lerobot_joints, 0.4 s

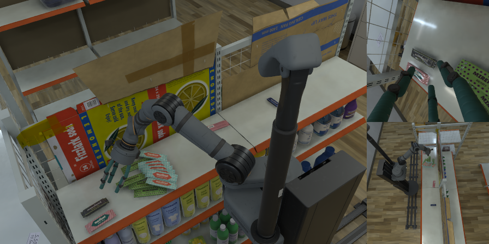R joints -61 35 56 85 46 48 80, 509 497 94, -6 60 -80, 90 -31 -30, 60. Torso joints 869. Base. Camera -406 589 1227, 65 -33 -69, -52 -85 -7
{"j1.pos": -60.6, "j2.pos": 35.3, "j3.pos": 55.7, "j4.pos": 85.3, "j5.pos": 45.7, "j6.pos": 48.4, "j7.pos": 80.3, "grip.pos": 47, "t1.pos": 869.0, "forward.pos": 0.0, "left.pos": 0.0, "turn_left.pos": 0.0}

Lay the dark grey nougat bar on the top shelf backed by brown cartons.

{"j1.pos": -60.5, "j2.pos": 28.4, "j3.pos": 61.6, "j4.pos": 76.1, "j5.pos": 45.8, "j6.pos": 45.8, "j7.pos": 89.3, "grip.pos": 44, "t1.pos": 869.0, "forward.pos": 0.0, "left.pos": 0.2, "turn_left.pos": 0.0}
